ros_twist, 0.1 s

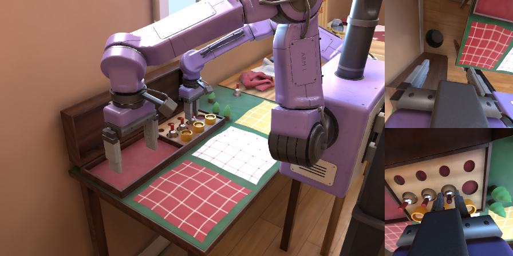R 581 -52 54, 0 0 -100, 0 -100 0, 28. L 329 476 268, 0 0 -100, 0 -100 0, 94. Base. Camera -137 888 692, 52 -69 -51, -79 -61 0

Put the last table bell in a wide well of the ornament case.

right_twist: {linear: {x: -0.001, y: 0.001, z: 0.077}, angular: {x: 0.00, y: 0.00, z: 0.00}}
right_gripper: {position: 0.028}
left_twist: {linear: {x: 0.000, y: 0.000, z: 0.000}, angular: {x: 0.00, y: 0.00, z: 0.00}}
left_gripper: {position: 0.094}
cmd_vel: {linear: {x: 0.000, y: 0.000}, angular: {z: 0.00}}
